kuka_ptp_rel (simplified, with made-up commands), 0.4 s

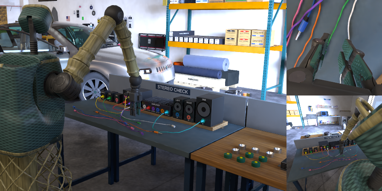R joints 142 8 -4 118 -7 -24 96, 642 -300 66, 0 1 -100, 99 -12 0, 30. Torso joints 669. Camera -1292 -1556 711, 83 51 -22, 53 -85 1

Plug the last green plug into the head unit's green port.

PTP_REL {A1 -1.14, A2 0.15, A3 -2.86, A4 1.77, A5 3.92, A6 2.93, A7 4.29}
GRIP(29.3)
